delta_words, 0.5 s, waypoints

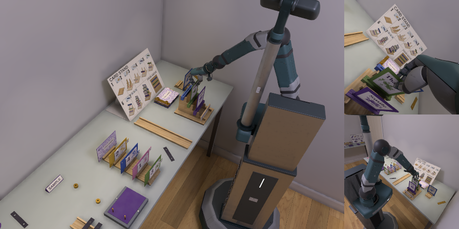R 210 1057 1385, 2 99 11, -87 -4 49, 12, tips 15 32 125, 21 59 126, 4 59 124. Base. Camera 1279, 5 69 72, 100 -7 0

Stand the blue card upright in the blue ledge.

R up 31 tipaway 0 open 12t500494500i500507500m500507501 B500500500
